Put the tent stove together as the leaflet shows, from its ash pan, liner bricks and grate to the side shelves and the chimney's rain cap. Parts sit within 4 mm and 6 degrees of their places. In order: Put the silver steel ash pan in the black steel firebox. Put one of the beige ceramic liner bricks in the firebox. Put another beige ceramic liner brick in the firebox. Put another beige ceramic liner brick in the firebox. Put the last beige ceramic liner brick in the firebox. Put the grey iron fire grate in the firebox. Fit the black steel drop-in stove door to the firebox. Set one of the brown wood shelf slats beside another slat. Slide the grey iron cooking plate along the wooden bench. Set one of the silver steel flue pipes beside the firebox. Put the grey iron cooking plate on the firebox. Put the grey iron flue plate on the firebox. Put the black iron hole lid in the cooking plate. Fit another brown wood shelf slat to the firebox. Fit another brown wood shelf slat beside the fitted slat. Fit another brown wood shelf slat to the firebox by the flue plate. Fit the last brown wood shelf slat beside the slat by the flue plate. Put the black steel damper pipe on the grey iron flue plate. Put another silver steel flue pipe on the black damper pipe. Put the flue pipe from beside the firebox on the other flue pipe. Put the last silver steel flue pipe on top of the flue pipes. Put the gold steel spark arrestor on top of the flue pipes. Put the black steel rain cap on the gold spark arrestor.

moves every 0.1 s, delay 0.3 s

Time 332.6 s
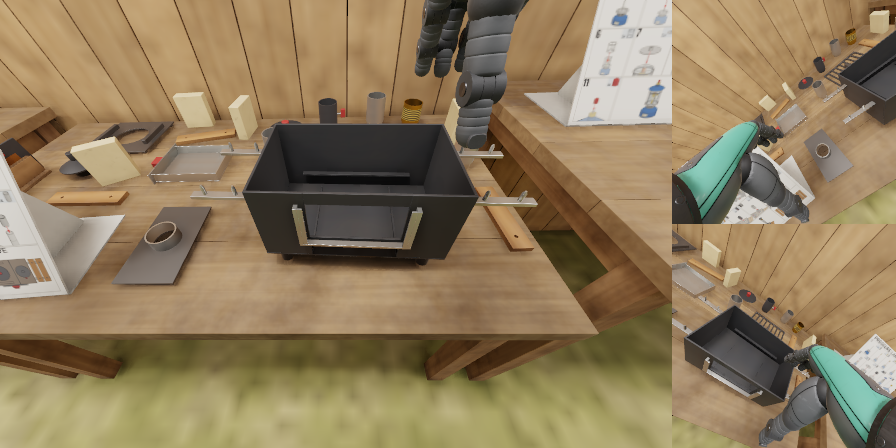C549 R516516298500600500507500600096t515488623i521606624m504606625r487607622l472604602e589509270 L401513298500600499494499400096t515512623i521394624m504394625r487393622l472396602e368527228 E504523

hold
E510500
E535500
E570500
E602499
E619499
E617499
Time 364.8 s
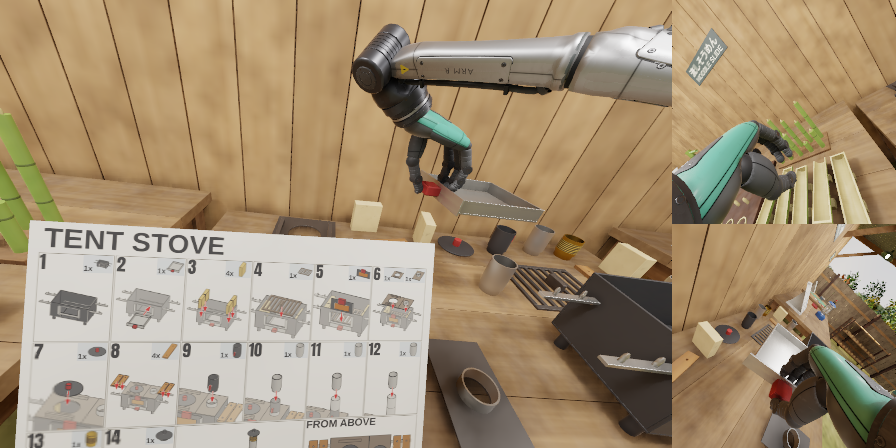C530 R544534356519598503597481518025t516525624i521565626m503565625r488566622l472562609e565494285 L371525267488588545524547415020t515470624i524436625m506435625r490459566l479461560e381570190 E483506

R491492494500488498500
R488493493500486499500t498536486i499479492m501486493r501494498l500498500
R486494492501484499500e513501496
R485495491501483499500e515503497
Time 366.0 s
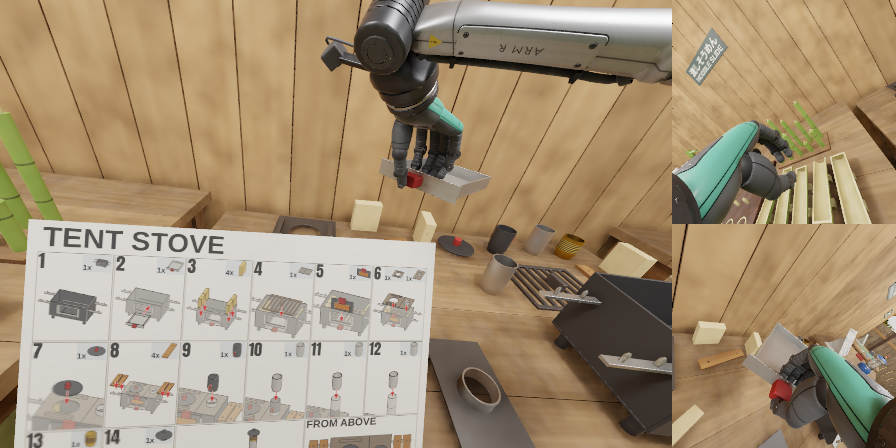C530 R531529348515598514570479569025t515525624i521565626m504565625r488566622l472562609e579493280 L371524267488588545524547415020t515470624i524436625m506435625r490459566l479461560e381569190 E483506

R495504495501491499500e510509501
R496505496501492499500e510511503
R498506498501493500500e510511502
R499502499501495500500
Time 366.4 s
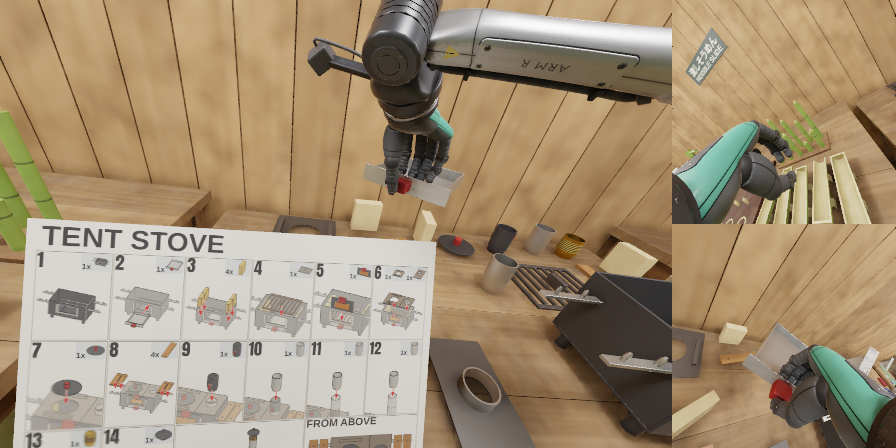C530 R526531346512598518555479581025t515525624i521565625m504565625r488566622l472562609e583496280 L372524267488588545524547415020t515470624i524436625m506435625r490459566l479461560e381569190 E483506

hold
hold
hold
hold
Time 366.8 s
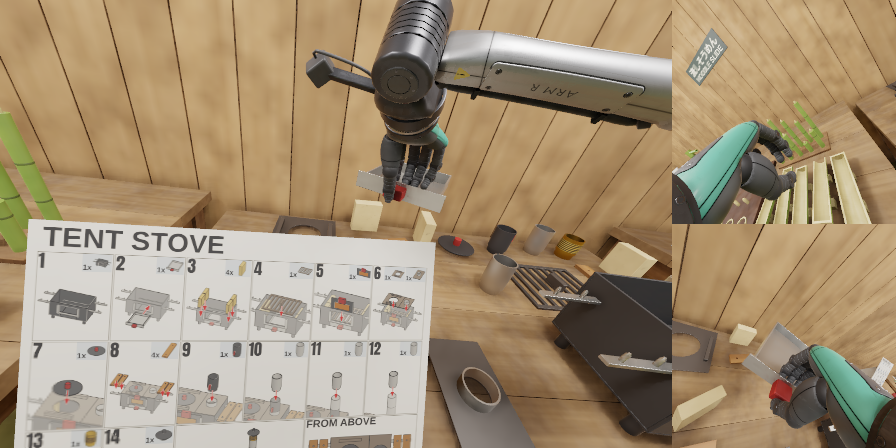C530 R525534345510598519547479586025t515525624i521565625m504565625r488566622l472562609e587500281 L372524267488588545524547415020t515470624i524436625m506435625r490459566l479461560e381569190 E483506

B497497494
B492491484
B486485472
B480479460
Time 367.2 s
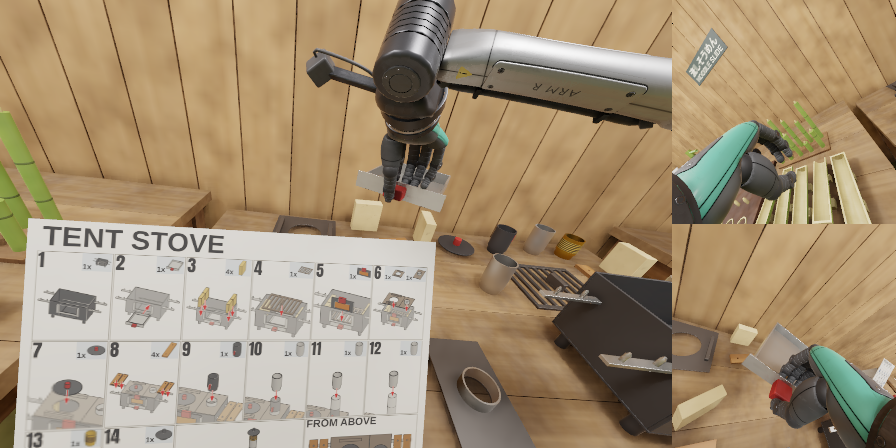C530 R525533345510598519547479586025t515525624i521565625m504565625r488566622l472562609e587500281 L372524267488588545524547415020t515470624i524436625m506435625r490459566l479461560e381569190 E483506

B474474449
B469469440
R501497498502500500500 B465465432
B461462425
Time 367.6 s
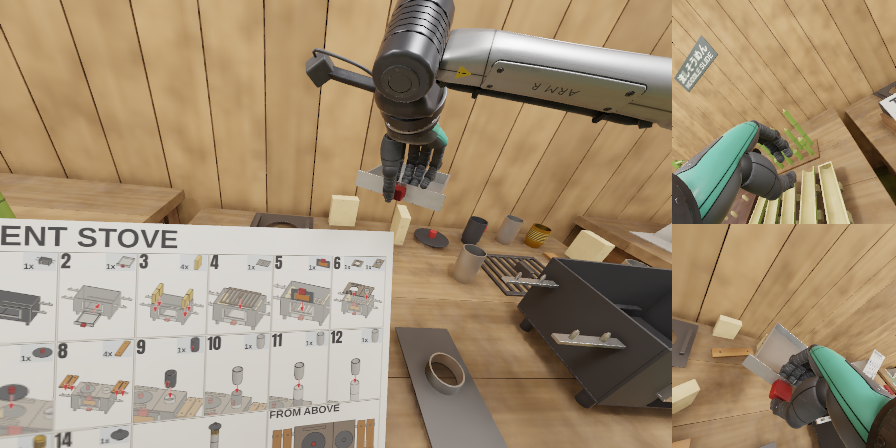C530 R525533345510598519547479586025t515525624i521565625m504565625r488566622l472562609e587500281 L372524267488588545524547415020t515470624i524436625m506435625r490459566l479461560e382569190 E483506

B458460421
R501497498m501485493r500495499 B457459418
B457459417
B457459418
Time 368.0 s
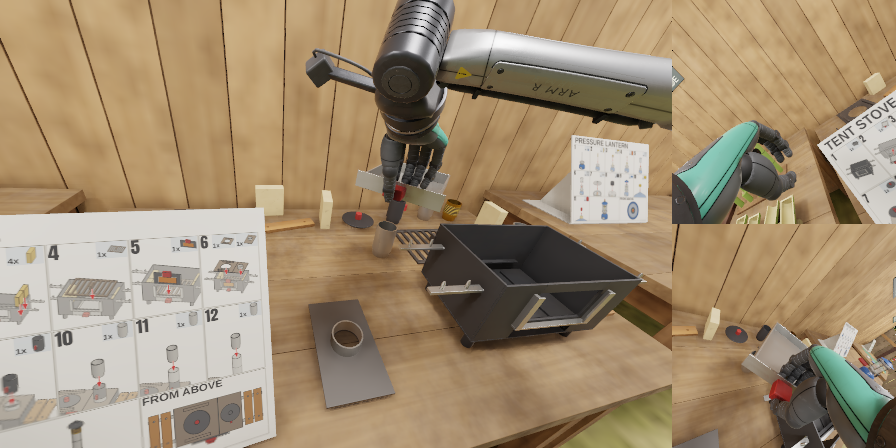C530 R525533345510598519547479586025t515525624i521565625m504565625r488566622l472562609e587500281 L372524267488588545524547415020t515470624i524436625m506435625r490459566l479461560e381569190 E483506

B458460421
Rt499536486r500494498l500497499 B461462426
B465466432
B470470440
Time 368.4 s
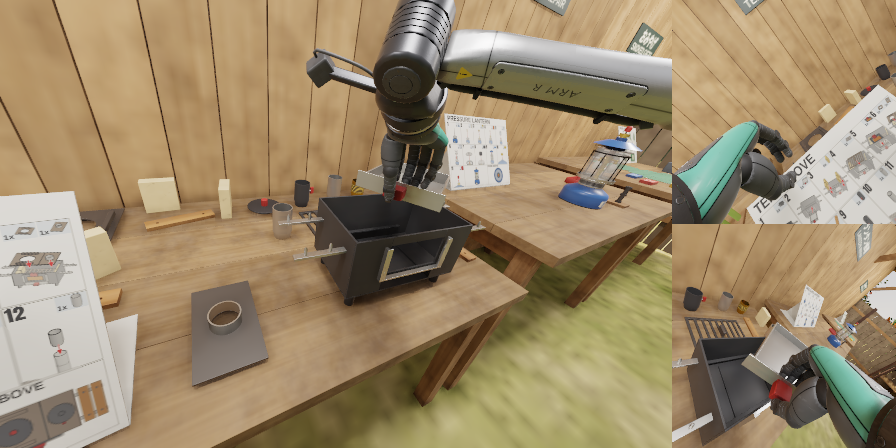C530 R525534345510598519547479586025t515525624i521565625m504565625r488566622l472562609e587500281 L372524267488588545524547415020t515470624i524436625m506435625r490459566l479461560e381569190 E483506

B475474450
B480479461
B486485473
B493492484
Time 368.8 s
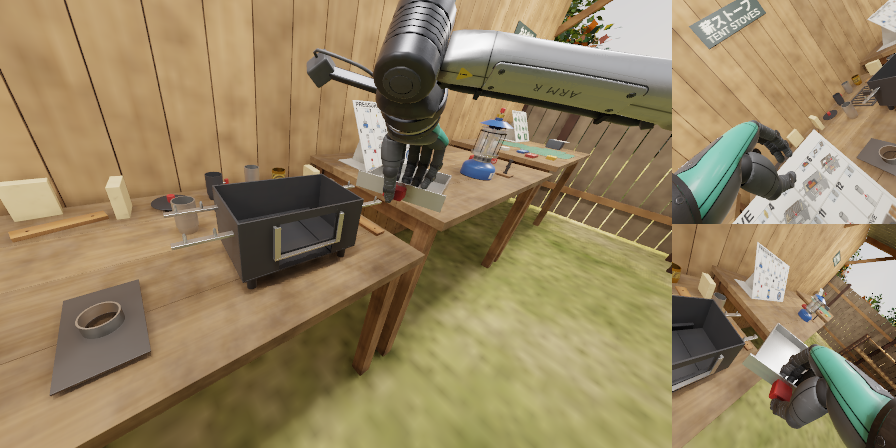C530 R525533345509598519547479586025t515525624i521565625m504565625r487565622l471562609e586501281 L371524267488588545523547415020t515470624i524436625m506435625r490459566l479461560e381569190 E483506

hold
hold
hold
hold
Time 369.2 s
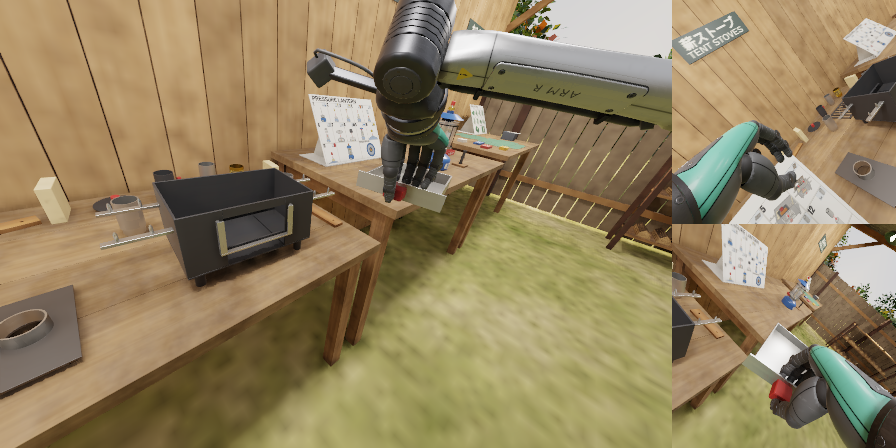C530 R525533345509598519547479586025t515525624i521565625m504565625r487565622l471562609e586501281 L371524267488588545523547415020t515470624i524436625m506435625r490459566l479461560e380569191 E483506

hold
hold
hold
hold
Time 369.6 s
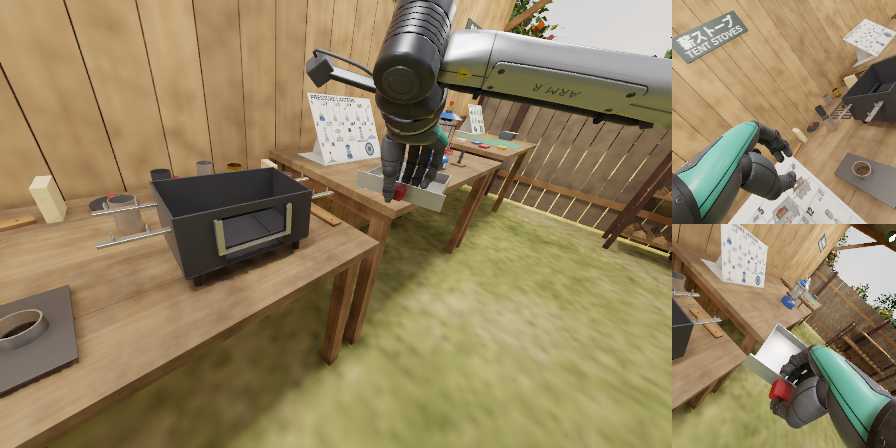C530 R525533345510598519547478586025t515525624i521565625m504565625r487565622l472562609e587500281 L372524267488588545524547415020t515470624i524436625m506435625r490459566l479461560e381569190 E483506

hold
R500501495501497499500
R499504491501494499500
R499507489501492500500e514511498
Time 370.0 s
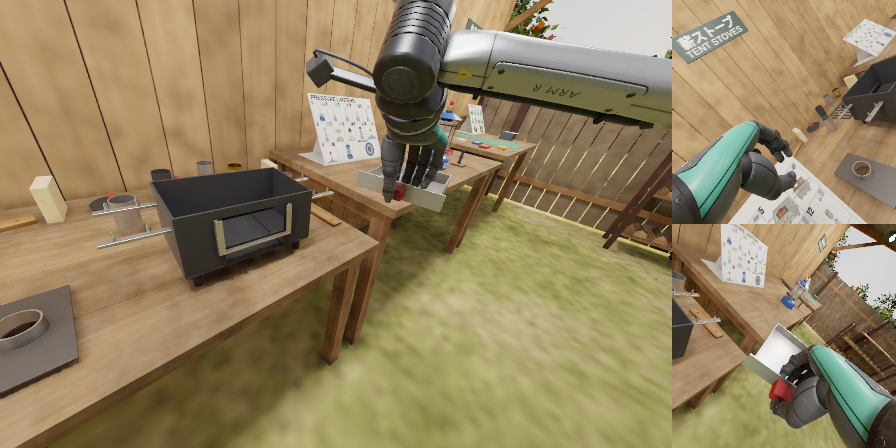C530 R525533345510598519547478586025t515525624i521565625m504565625r487565622l472562609e587500281 L372524267488588545524547415020t515470624i524436625m506435625r490459566l479461560e381569190 E483506

R500507487501491500500e516516499
R500510485501489499500
R499512483502487499500
R498514480502484499500
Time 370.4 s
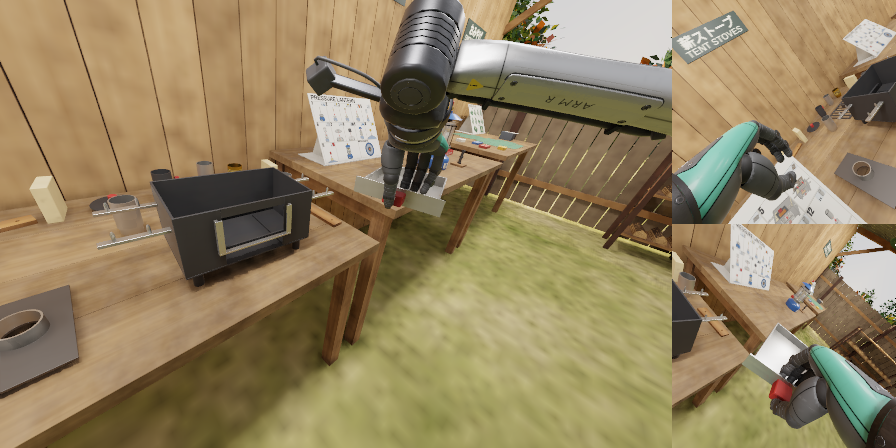C530 R524535343508598520541478589025t515525624i521565625m504565625r487565622l472562609e590502280 L372524267488588545524547415020t515470624i524436625m506435625r490459566l479461560e381569190 E483506

R498517477501483500500e524522491
R497519476501482500500e523525491
R496522476501481500500e523523488
R493523478501481500500
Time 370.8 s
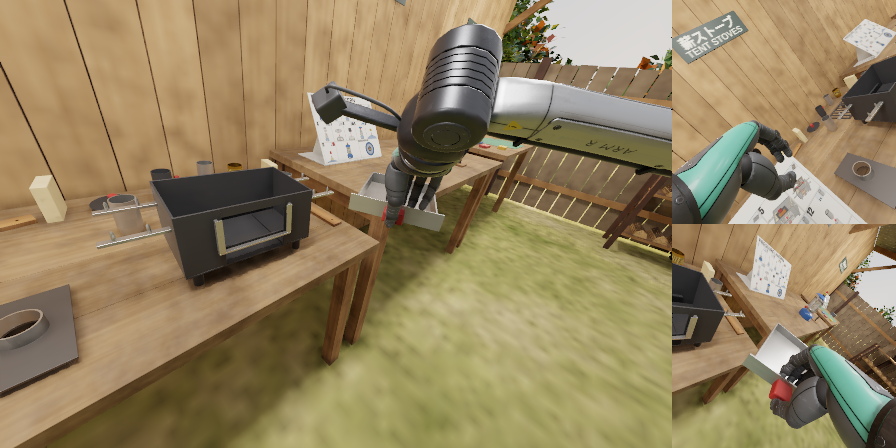C530 R524541336505597522524477594025t515525624i521565625m504565625r487565622l471562609e598509278 L372524267488588545524547415020t515470624i524436625m506435625r490459566l479461560e381569190 E483506

R491525479501481500500
R487528483501481500500
R484529488502481500500
R481527495502481501500i499480493m501485492
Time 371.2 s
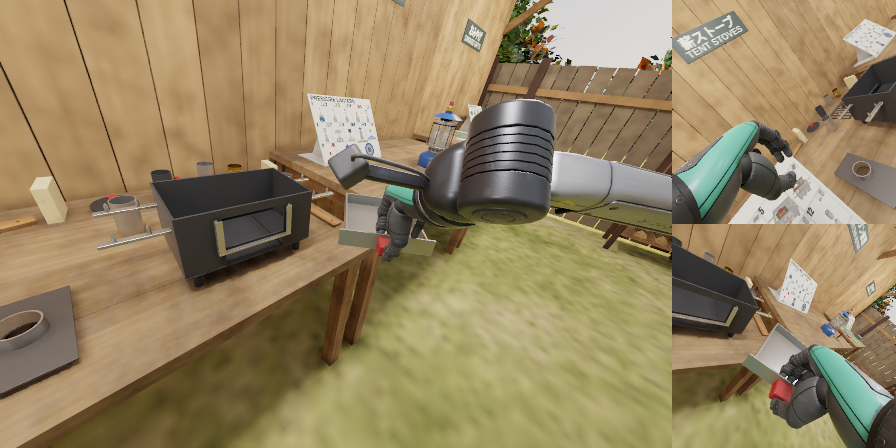C530 R522551327499597523498477597025t515525624i521565625m504565625r487565622l471562609e606518274 L371524267488588545524547415020t515470624i524436625m506435625r490459566l479461560e381570190 E483506

R479524500501481501500
R479522504501481501500
R479520507502481501500
R480520509502482501500
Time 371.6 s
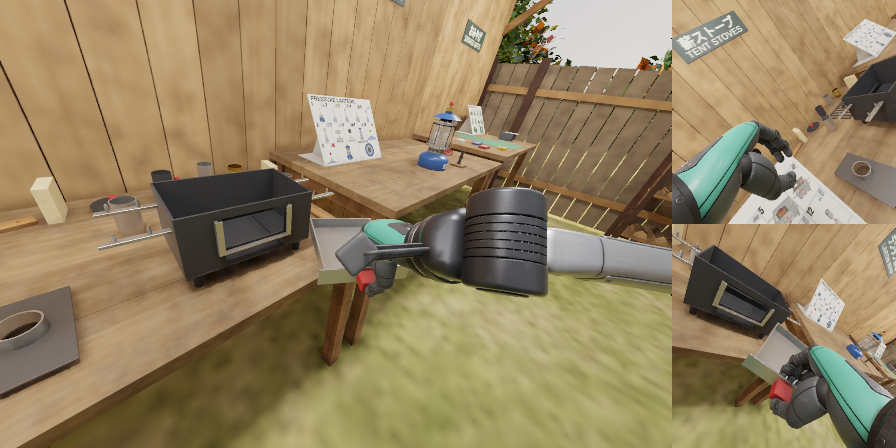C530 R515563323493597523472476593025t515525624i521565625m504565625r487565622l471562609e610525272 L371524267488588545524547415020t515470624i524436625m506435625r490459566l479461560e381570190 E483506

R481519510502482501500e495501507
R483519508501484502500
R486517507502486502500
R489517506502488501500
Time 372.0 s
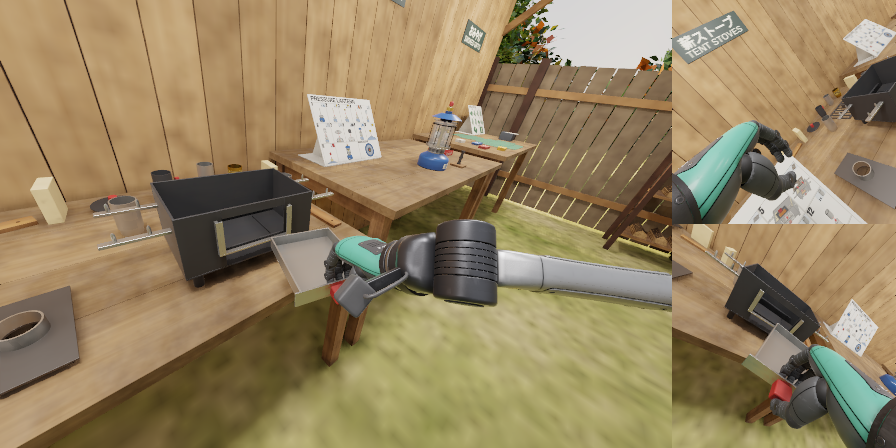C530 R506573325487597521448476582025t515525624i521565626m504565625r487565622l472562609e608528274 L371524267488588545524547415020t515470624i524436625m506435625r490459566l479461560e381570190 E483506

R491517505502490501500
R493516503501492501500
R496513502501494502500
R499507501
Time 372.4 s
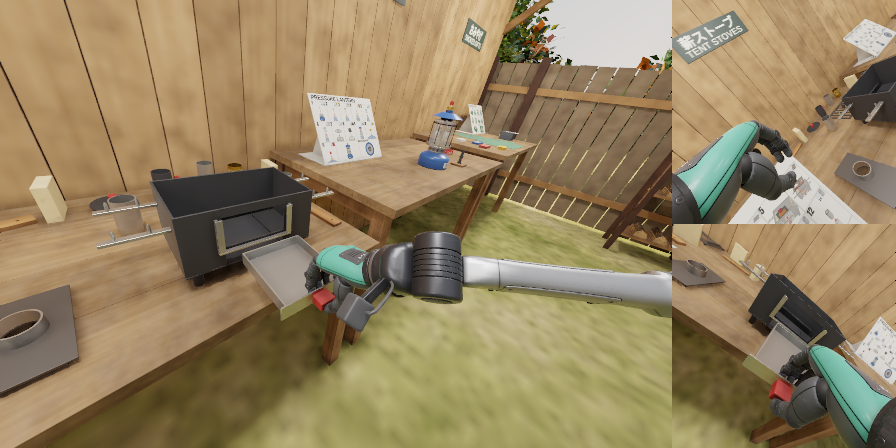C530 R500581328483597518432475569025t515525624i521565626m504565625r487565622l471562609e606528277 L372524267488588545524547415020t515470624i524436625m506435625r490459566l479461560e381569190 E483506

R500501500501499501500
R501498500501500501500
R500497500
hold
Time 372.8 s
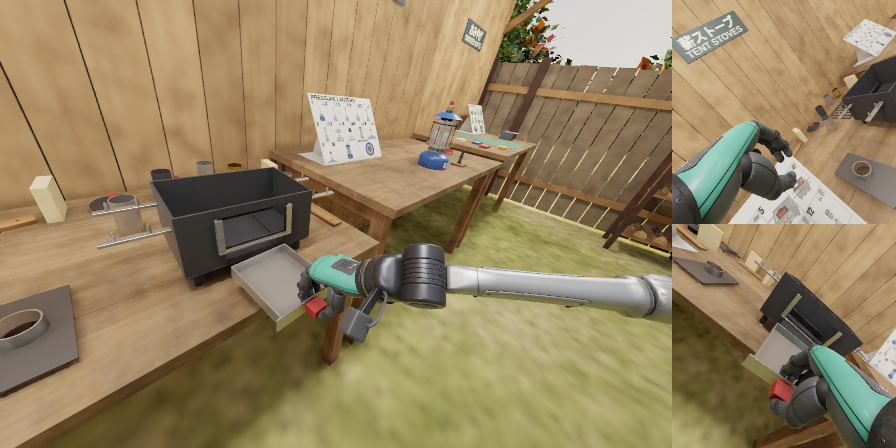C530 R498587329481597517427474563025t515525624i521565626m504565625r487565622l472562609e604530279 L372524267488588545524547415020t515470624i524436625m506435625r490459566l479461560e381569190 E483506

R497496503501501501500
R495494506501502501500
R493493508500503501500
R494493507500503501500
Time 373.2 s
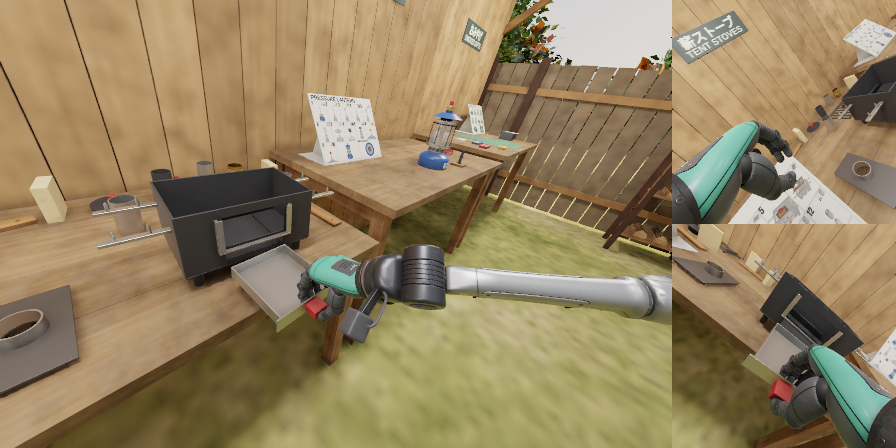C530 R498587329480597517427474563025t515525624i521565626m504565625r487565622l471562609e604530279 L372524267488588545524547415020t515470624i524436625m506435625r490459566l479461560e381569190 E483506

R496495504501502501500
hold
hold
hold
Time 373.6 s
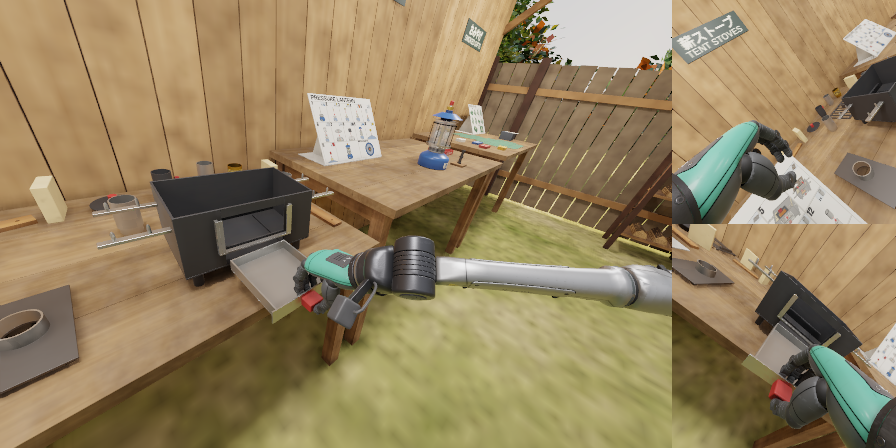C530 R495586332481597516429475566025t515525624i521565626m504565625r487565622l471562609e601529282 L372524267488588545524547415020t515470624i524436625m506435625r490459566l479461560e381569190 E483506

hold
hold
R501497500
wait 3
R499498501
R498497502501501500500
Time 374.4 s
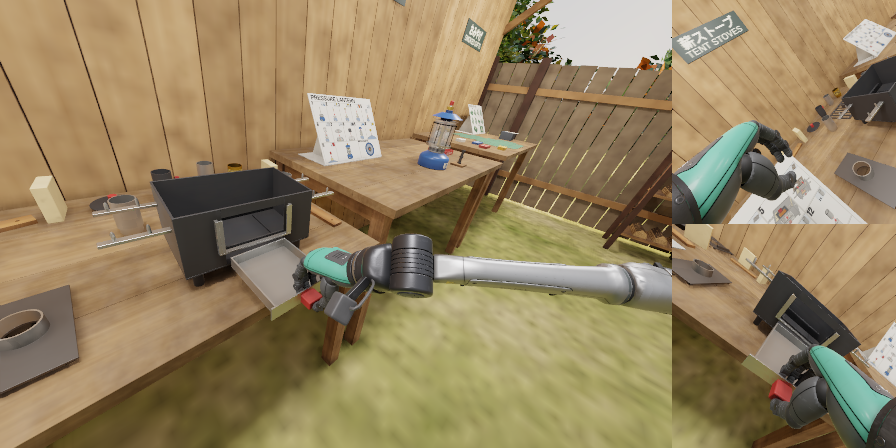C530 R495585332481597517429475566025t515525624i521565626m504565625r487565622l471562609e601529282 L372524267488588545524547415020t515470624i524436625m506435625r490459566l479461560e381569190 E483506

R496497503
R496497504
R496498505501500500500
R497498505
R498497504
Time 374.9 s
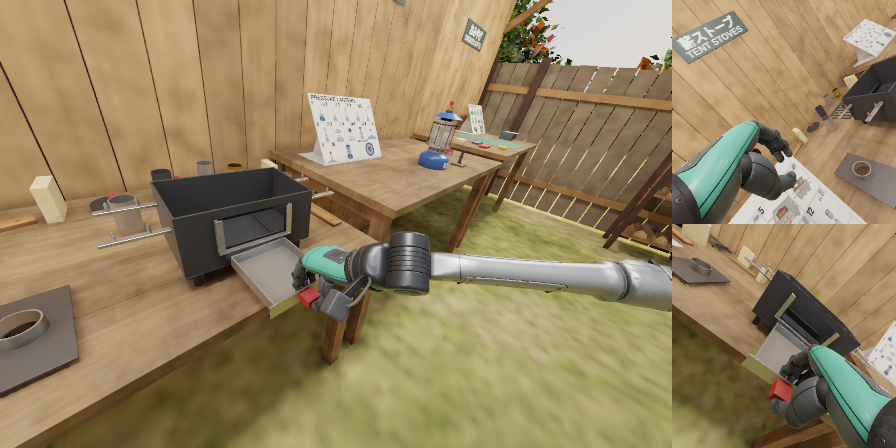C530 R494585333482597517430475567025t515525624i521565626m504565625r487565622l471562609e600528283 L372524267488588545524547415020t515470624i524436625m506435625r490459566l479461560e381569190 E483506

R501497503
R499497502501501501500
R496497501501502501500
R494497501501502501500
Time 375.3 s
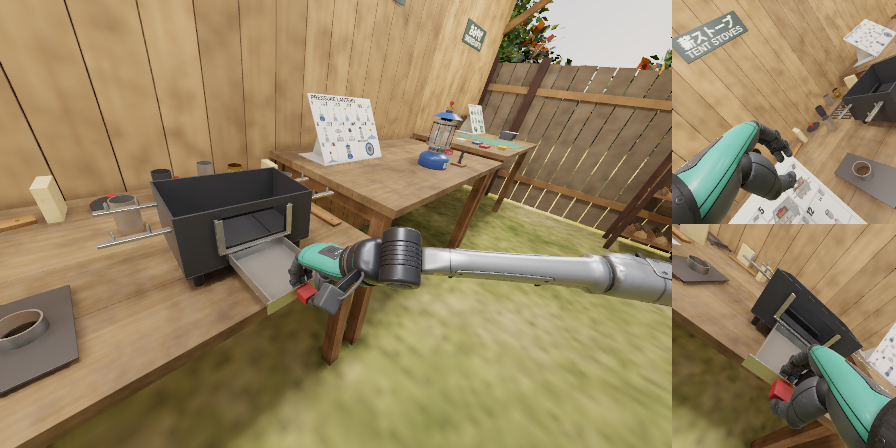C530 R493585335483597517430476567025t515525624i521565626m504565625r487565622l471562609e598528284 L372524267488588545524547415020t515470624i524436625m506435625r490459566l479461560e381569190 E483506

R494498501501502501500
R495498500502503501500
R495498500502503501500
R494498500501502501500
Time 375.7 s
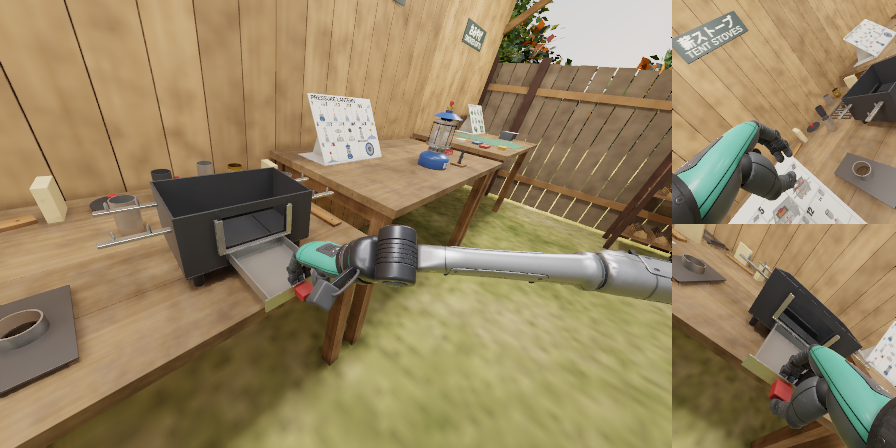C530 R492585336483597517431476568025t515525624i521565626m504565625r487565622l472562609e597528285 L372524267488588545524547415020t515470624i524436625m506435625r490459566l479461560e381569190 E483506

R494498501501502501500e492495504
R495498502e494495503
R496498503e494499503
R498498503e496502502
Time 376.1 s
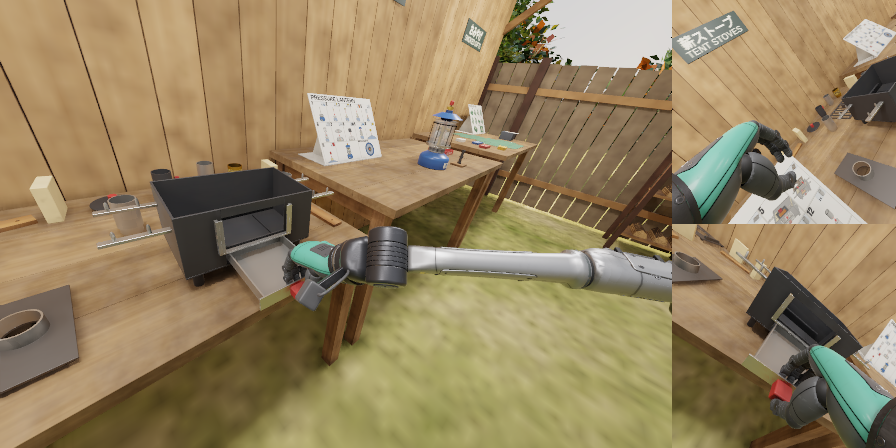C530 R489585336483597518433476570025t515525624i521565626m504565625r487565622l472562609e594528287 L372524267488588545524547415020t515470624i524436625m506435625r490459566l479461560e381569190 E483506

Re500501500
R500497499
hold
hold
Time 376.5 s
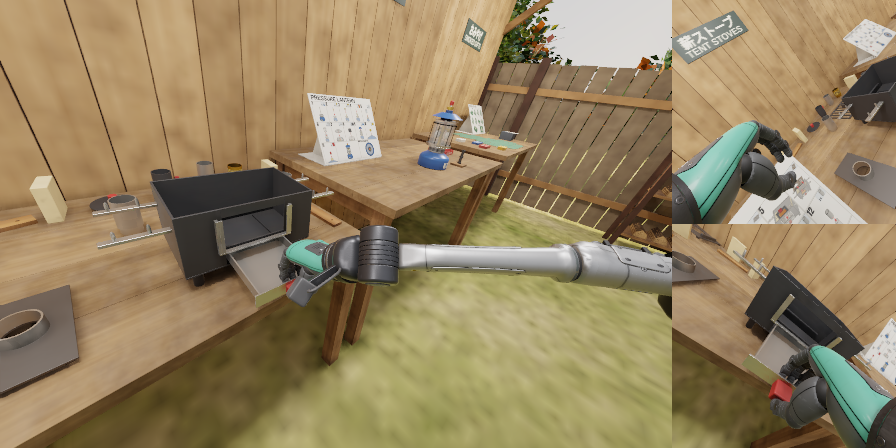C530 R488585338483597518434475571025t515525624i521565626m504565625r487565622l472562609e592527288 L372524267488588545524547415020t515470624i524436625m506435625r490459566l479461560e381569190 E483506

R495498505t500536486l500497499
R489498513
R482498520
R479499524501500500500
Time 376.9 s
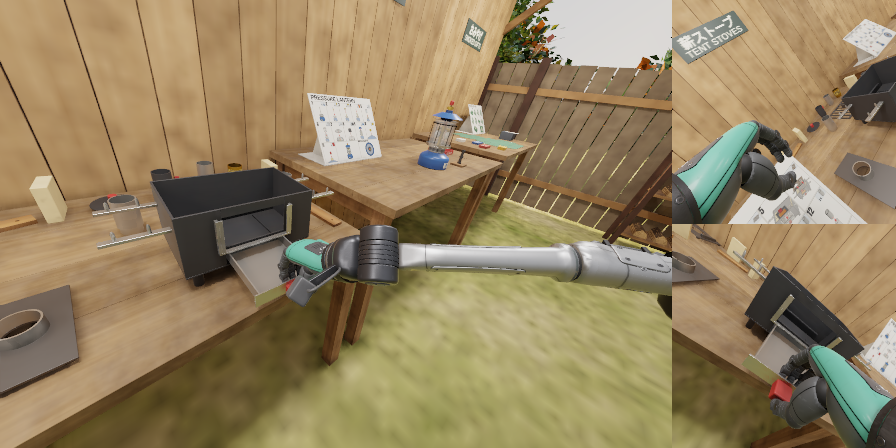C530 R487585338483597518434475571025t515525624i521565626m504565625r487565622l472562609e592527288 L372524267488588545524547415020t515470624i524436625m506435625r490459566l479461560e381569190 E483506

R477499526
R477498526
R480497523
R484497518
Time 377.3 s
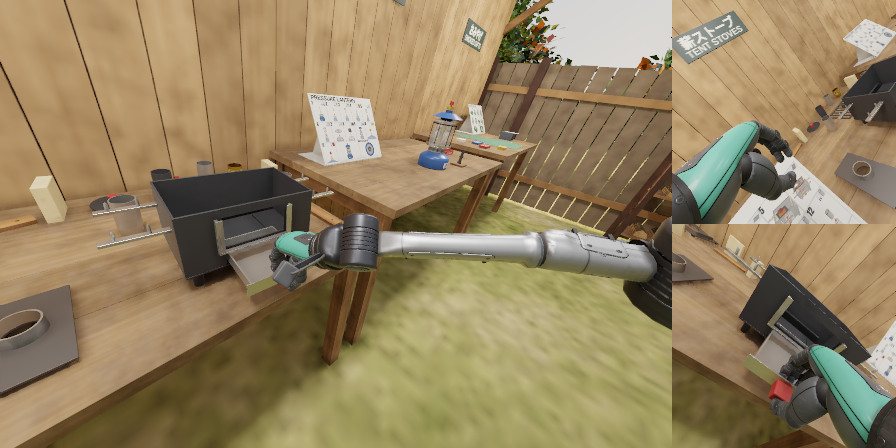C530 R481586345484597518434476571025t515525624i521565626m504564625r487565622l471562609e584526293 L372524267488588545524547415020t515470624i524436625m506435625r490459566l479461560e381569190 E483506

R491497511
hold
R500497500502500501500
hold
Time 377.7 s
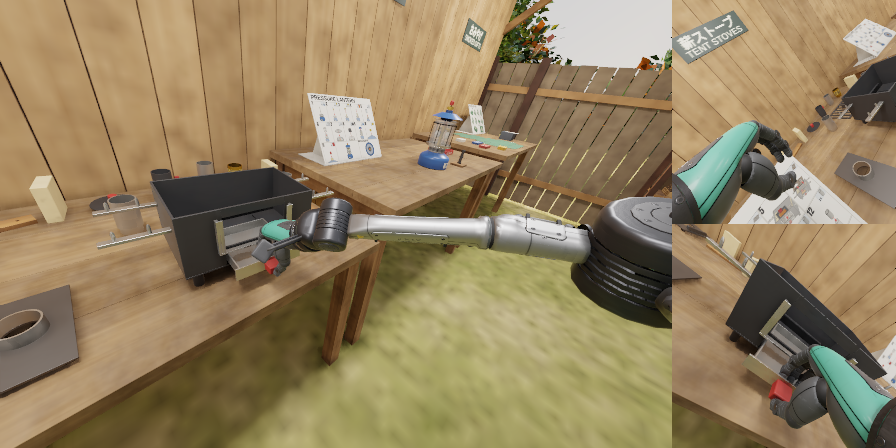C530 R473586354484597517434476571025t515525624i521565626m504564625r487565622l471562609e574526297 L372524267488588545524547415020t515470624i524436625m506435625r490459566l479461560e381569190 E483506

R500499500501500500500t499532489i499482493m501486493r501495499
Rt499515496i499492497m500493497r500498500l500499500
Rt500499500i500501500m499500500r500501500l500501500
Rm500501500
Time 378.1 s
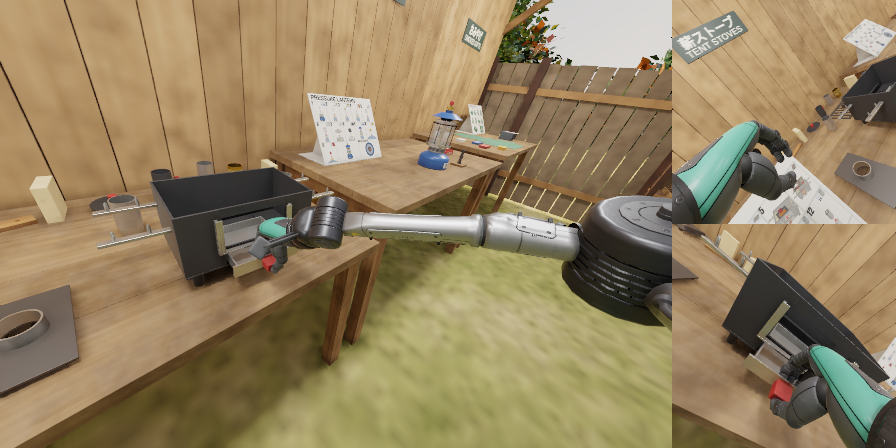C530 R472586355484597518434476571025t515525624i521565626m504564625r487565622l471562609e572527297 L372524267488588545524547415020t515470624i524436625m506435625r490459566l479461560e381569190 E483506

Rt500499500i501502500m500502500r500502500l500503500
Rt500499500i500502500m500502500r500503500l500503500
Rt500498500i500504500m500504500r500504500l500504500
Rt500495500i500508500m500508500r500508500l500512500
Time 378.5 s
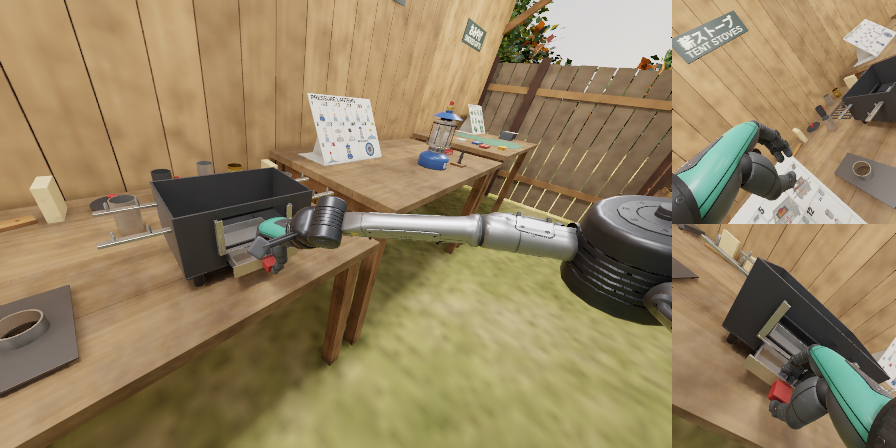C530 R472586356484597518433476571029t515522624i521566626m504565625r487566622l472562609e572527297 L372524267488588545524547415020t515470624i524436625m506435625r490459566l479461560e381569190 E483506

Rt500497500m500506500
Rt500499500i500504500m500504500l501508500
Rt500501500
hold
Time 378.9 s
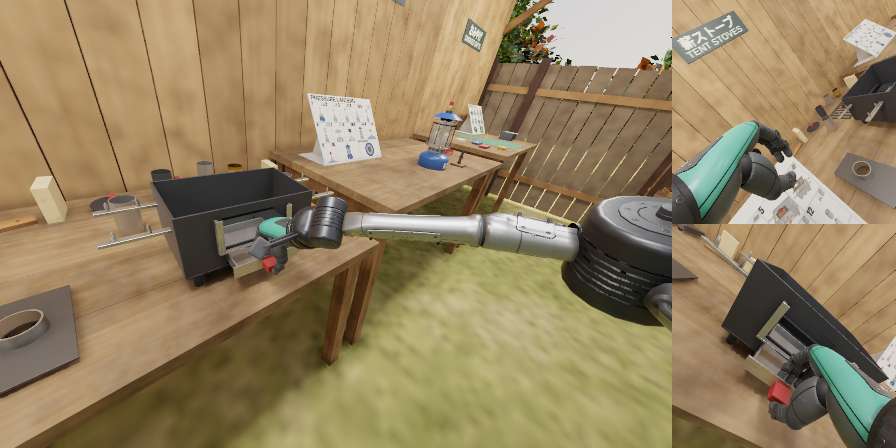C530 R472586356484597518434475571036t515519624i521571626m504570625r487571622l472569609e572527297 L372524267488588545524547415020t515470624i524436625m506435625r490459566l479461560e381569190 E483506

Rt500501500
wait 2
R500492500
R501484499
R505478494
R511478487
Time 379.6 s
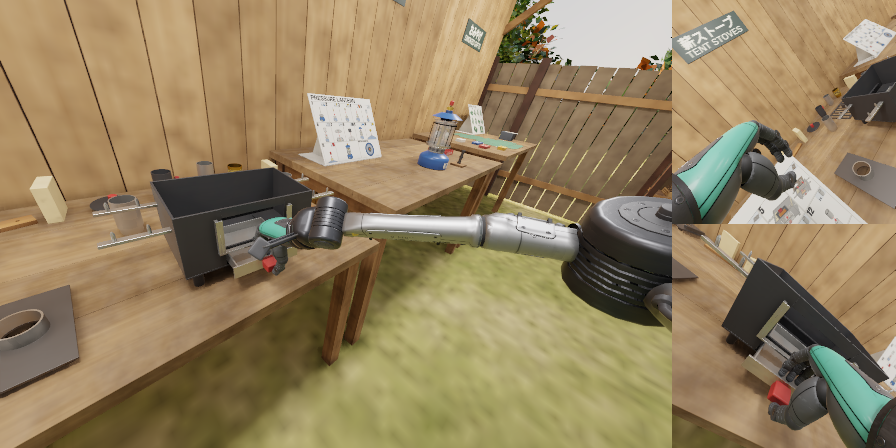C530 R472586356484597518434476571041t515519624i522575626m504574625r487575622l473577609e572527297 L372524267488588545524547415020t515470624i524436625m506435625r490459566l479461560e381569190 E483506

R519484480
R524495473
R523509474e526501489
R518520479
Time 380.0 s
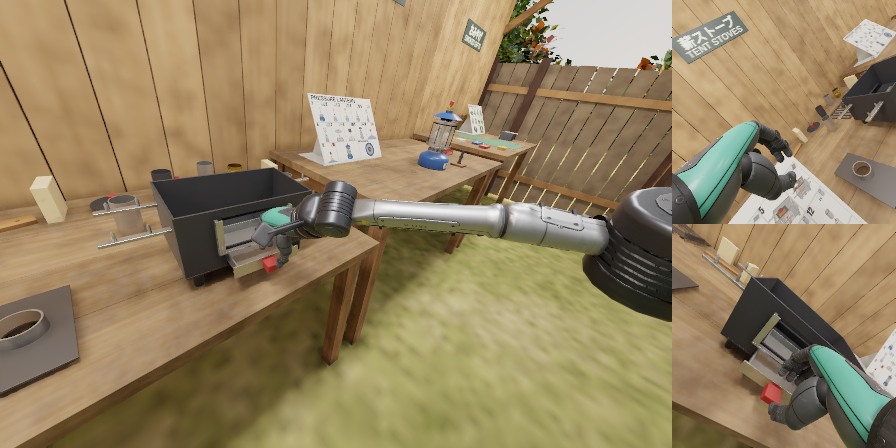C530 R475577352484597519434475570041t515519624i522575626m504574625r487575622l473577609e576524296 L372524267488588545524547415020t515470624i524436625m506435625r490459566l479461560e381569190 E483506

R509527490500502501500
R502528500501503502500
R497518506501502502500
R493507508501501501500
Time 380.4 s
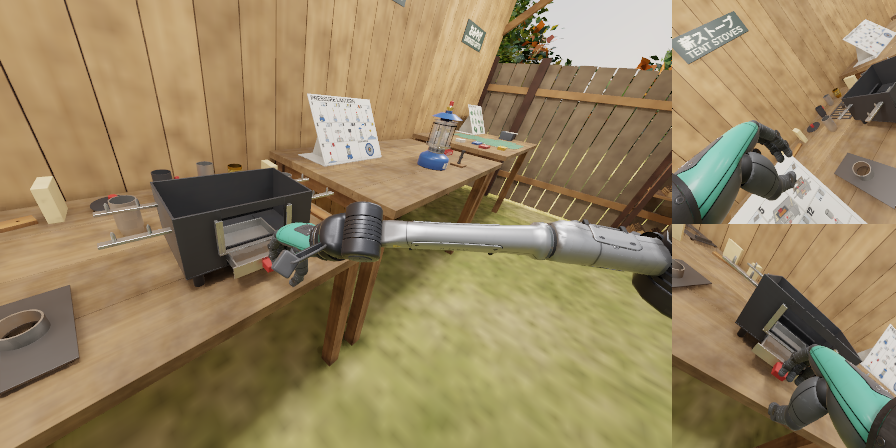C530 R483582343484597519434475571041t515519624i522575626m504574625r487575622l473577609e586524291 L371524267488588545524547415020t515470624i524436625m506435625r490459566l479461560e381569191 E483506

R491499510
R489499512
R488500514
R488501514m500502501
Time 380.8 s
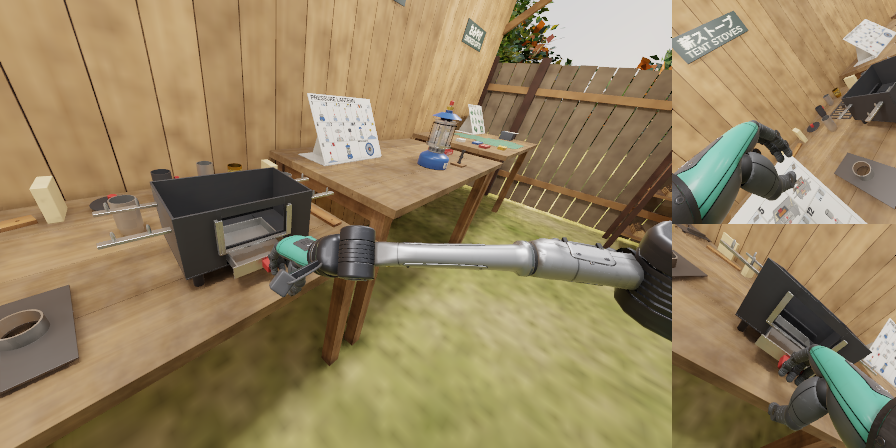C530 R481588345482596521437472572040t515519624i522575626m504573625r487575622l473577609e585529293 L372524267488588545524547415020t515470624i524436625m506435625r490459566l479461560e381569191 E483506

R490500512m500502501
R492500509m500502501
R495500505
Rm500502500
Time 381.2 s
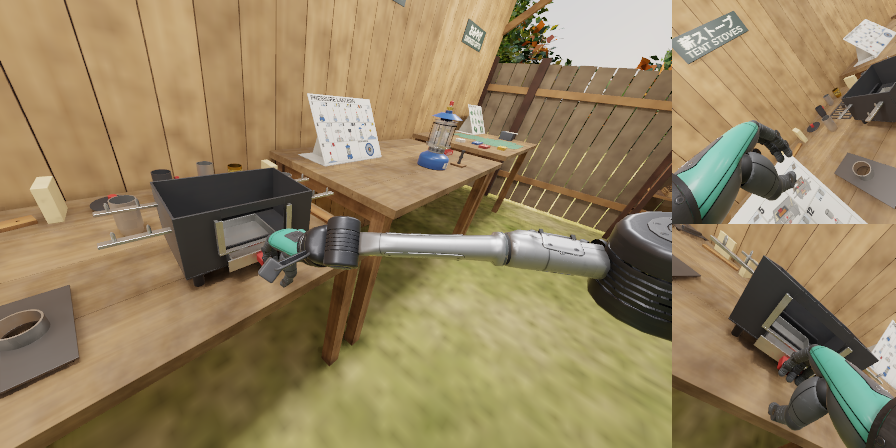C530 R477588351482596521437472572040t515519624i522575626m504574625r487575622l473577609e580529295 L372524267488588545524547415020t515470624i524436625m506435625r490459566l479461560e381569191 E483506

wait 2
R499500502
R497501503
R496501504
R496501504m500503501
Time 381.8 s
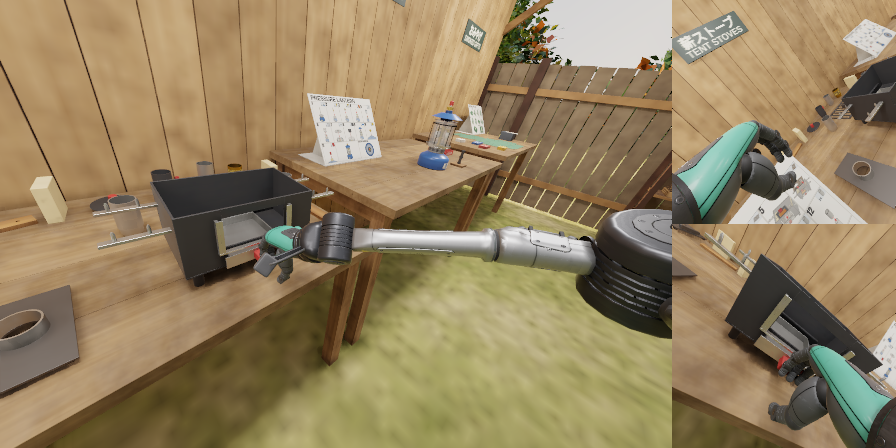C530 R475588353482596521437472572041t515519624i522575626m504574625r487575622l473577609e577529296 L372524267488588545524547415020t515470624i524436625m506435625r490459566l479461560e381569191 E483506

R498501504
R498501503
R498501503
hold
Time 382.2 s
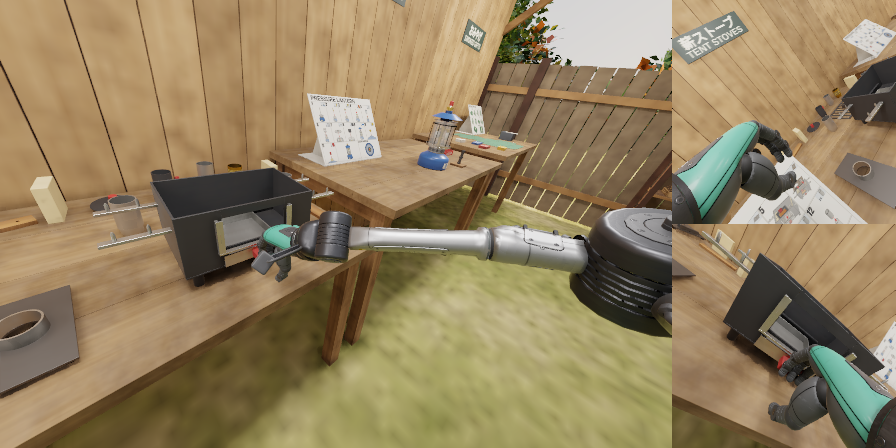C530 R474588354482596521437472572041t515519624i522575626m504574625r487575622l473577609e575529297 L372524267488588545524547415020t515470624i524436625m506435625r490459566l479461560e381569191 E483506

R499502502
Rm500507501
hold
R500502501m499508502
